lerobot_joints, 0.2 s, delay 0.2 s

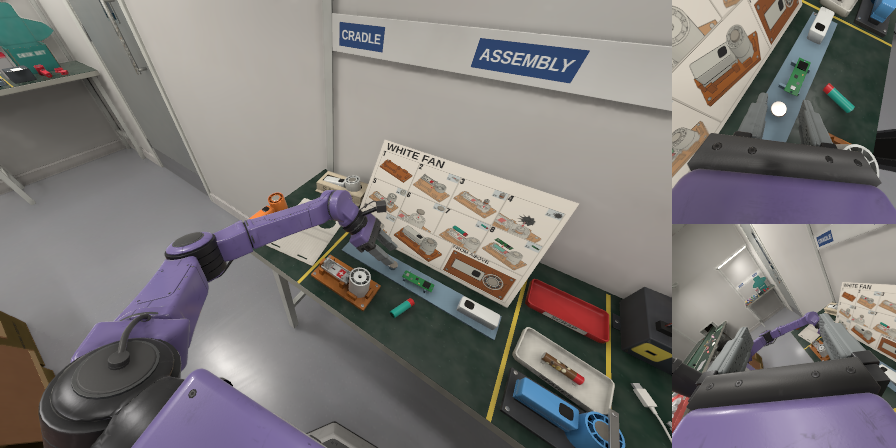R joints 145 108 93 141 131 58 -4, 291 -189 1429, 47 88 -7, 81 -47 -36, 94. L joints 59 42 114 83 91 68 -79, 580 89 980, 9 -77 -64, -99 -12 0, 45. Torso joints 827. Base. Camera 123 36 1544, 63 30 -72, 44 -90 0
{"right_j1.pos": 145.3, "right_j2.pos": 107.6, "right_j3.pos": 93.1, "right_j4.pos": 141.0, "right_j5.pos": 130.5, "right_j6.pos": 58.3, "right_j7.pos": -4.4, "right_grip.pos": 100, "left_j1.pos": 58.8, "left_j2.pos": 42.3, "left_j3.pos": 113.9, "left_j4.pos": 82.7, "left_j5.pos": 91.1, "left_j6.pos": 68.0, "left_j7.pos": -79.2, "left_grip.pos": 48, "t1.pos": 826.5, "forward.pos": 0.0, "left.pos": 0.0, "turn_left.pos": 0.0}

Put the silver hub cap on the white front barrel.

{"right_j1.pos": 145.3, "right_j2.pos": 107.6, "right_j3.pos": 93.1, "right_j4.pos": 141.0, "right_j5.pos": 130.5, "right_j6.pos": 58.2, "right_j7.pos": -4.5, "right_grip.pos": 100, "left_j1.pos": 56.2, "left_j2.pos": 41.6, "left_j3.pos": 114.8, "left_j4.pos": 82.1, "left_j5.pos": 92.1, "left_j6.pos": 64.0, "left_j7.pos": -78.8, "left_grip.pos": 48, "t1.pos": 826.5, "forward.pos": 0.0, "left.pos": 0.0, "turn_left.pos": 0.0}
